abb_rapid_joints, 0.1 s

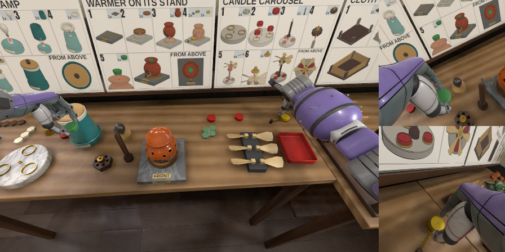R joints 66 36 -46 58 15 -69 80, 636 -408 257, 16 0 -99, 52 -85 9, 19, tips 15 23 124, 15 70 125, 6 43 74, -10 40 66. L joints 111 92 -102 122 75 -46 41, 422 323 404, 2 -24 -97, -100 0 -2, 16, tips 15 -26 124, 15 -69 125, 6 -45 65, -10 -42 58. Torso joints 505. Base. Head 0 48. Camera 120 0 738, 67 0 -74, 0 -100 0
T_ROB_R: MoveAbsJ [66.0,35.6,-45.6,58.3,15.0,-68.8,80.2], vmax, fine, tool0;
T_ROB_R: g_MoveTo 18.9;
T_ROB_R: Set_thumb [14.8,22.5,124.3];
T_ROB_R: Set_index [15.1,69.6,125.3];
T_ROB_R: Set_middle [6.3,43.2,74.2];
T_ROB_R: Set_ring [-10.0,40.3,66.0];
T_ROB_L: MoveAbsJ [111.2,91.7,-101.9,122.2,74.6,-46.4,40.7], vmax, fine, tool0;
T_ROB_L: g_MoveTo 16.1;
T_ROB_L: Set_thumb [14.8,-25.6,124.5];
T_ROB_L: Set_index [15.1,-68.6,125.3];
T_ROB_L: Set_middle [6.3,-44.9,65.0];
T_ROB_L: Set_ring [-10.0,-41.9,58.3];
Set_torso [504.9];
Set_base [0.0,0.0,0.0];
Set_head [0.0,48.1];

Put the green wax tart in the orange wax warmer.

T_ROB_R: MoveAbsJ [65.0,32.9,-46.1,61.5,7.8,-77.0,91.4], vmax, fine, tool0;
T_ROB_R: g_MoveTo 14.7;
T_ROB_R: Set_thumb [14.8,25.4,124.3];
T_ROB_R: Set_index [15.1,65.6,124.3];
T_ROB_R: Set_middle [6.2,43.6,74.7];
T_ROB_R: Set_ring [-10.0,40.5,65.8];
T_ROB_L: g_MoveTo 0.6;
T_ROB_L: Set_thumb [15.8,-31.6,123.4];
T_ROB_L: Set_index [15.6,-62.5,124.1];
T_ROB_L: Set_middle [6.3,-44.9,65.2];
T_ROB_L: Set_ring [-10.0,-41.9,58.4];
Set_base [0.0,0.1,0.0];
Set_head [-0.1,48.1];
